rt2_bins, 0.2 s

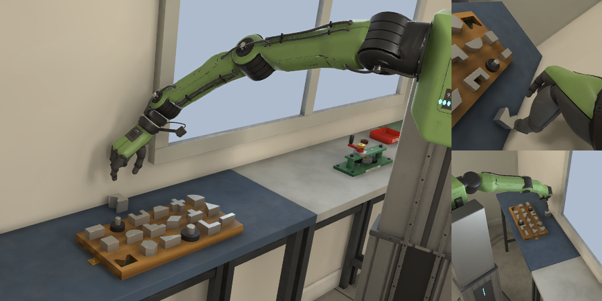R 86 -779 123, -14 -24 -96, 95 -32 -5, 33, tips 16 13 124, 15 80 125, 7 44 74, -10 40 66. Camera 1273 31 786, -85 -37 -37, -44 89 12

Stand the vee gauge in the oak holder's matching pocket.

0 116 111 138 114 130 128 166 128 128 128 128 128 128 128 128 128 128 128 128
